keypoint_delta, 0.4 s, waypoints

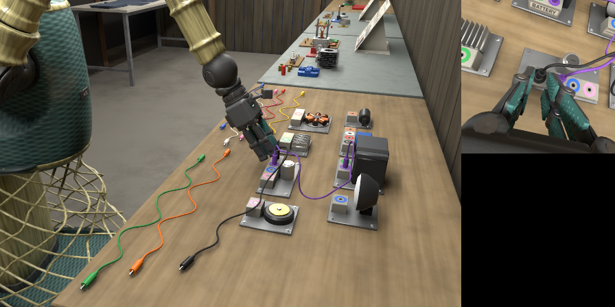R 97 448 936, 53 83 -18, -32 -1 -95, 22. Base. Camera 501, 0 44 90, 100 0 0

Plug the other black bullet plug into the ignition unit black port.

R489483504 B500500500
